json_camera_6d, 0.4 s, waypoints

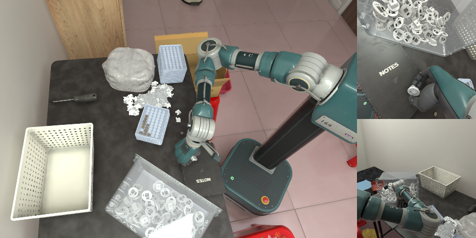R 56 151 977, 29 25 92, -80 59 9, 26, tips 15 24 124, 23 65 124, 6 67 124, -10 41 59, -22 41 54. Camera 949, 10 -49 -87
{"arm": {"position": [0.056, 0.151, 0.977], "rotation": [0.521, 0.766, -0.376, -0.802, 0.591, 0.093], "gripper": 0.026, "thumb": [0.015, 0.024, 0.124], "index": [0.023, 0.065, 0.124], "middle": [0.006, 0.067, 0.124], "ring": [-0.010, 0.041, 0.059], "little": [-0.022, 0.041, 0.054]}}

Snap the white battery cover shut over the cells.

{"arm": {"position": [0.056, 0.151, 0.977], "rotation": [0.521, 0.767, -0.375, -0.794, 0.597, 0.118], "gripper": 0.037, "thumb": [0.015, 0.024, 0.124], "index": [0.024, 0.078, 0.126], "middle": [0.007, 0.075, 0.126], "ring": [-0.010, 0.040, 0.065], "little": [-0.021, 0.040, 0.058]}}
